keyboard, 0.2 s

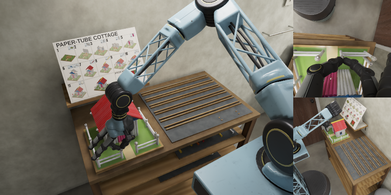R -142 763 629, -8 100 -3, -91 -8 -41, 0, tips 0 -9 173, 30 125 157, 0 11 176, -30 125 157. Base. Camera 870, -2 62 79, 100 3 0

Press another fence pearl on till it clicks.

> r5 thumb 0 1 1 middle 0 -2 -1
